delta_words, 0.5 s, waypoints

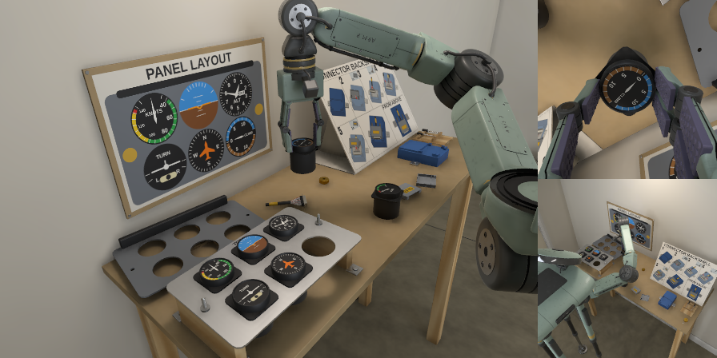R 52 278 730, 0 100 1, -98 1 -19, 53. Base. Camera 459, -3 45 89, 100 7 0

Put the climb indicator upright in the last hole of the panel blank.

R right 5 down 3 near 210 cw 13 close 10 B500500500
